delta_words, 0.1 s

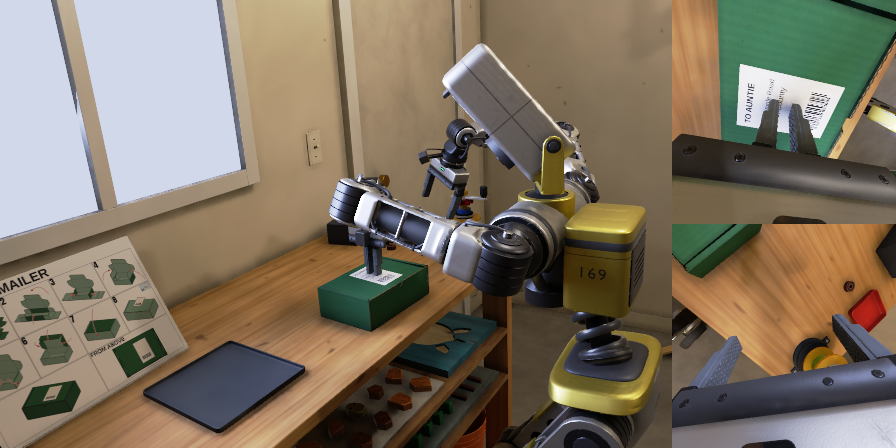R 242 415 1498, -28 93 24, -39 -34 86, 110. L 46 528 1337, 0 100 0, 75 0 -67, 14. Base. Camera 622, -3 29 96, 100 10 0

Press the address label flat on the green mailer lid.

R left 1 up 1 near 1 tipaway 0 L right 23 up 5 near 22 tipaway 0 B500500500
